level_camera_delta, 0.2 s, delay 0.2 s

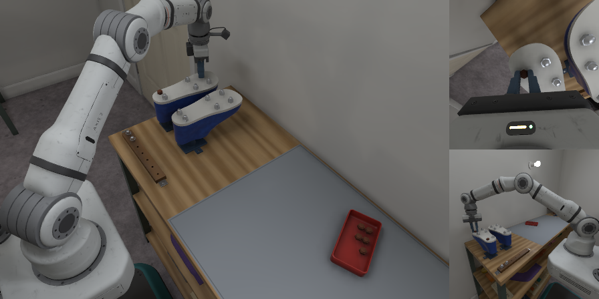R -74 655 994, 0 100 0, 16 0 -99, 16. Base. Camera 810, 1 73 69, 100 -2 0

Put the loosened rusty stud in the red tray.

R501496500500419500484 B500500500
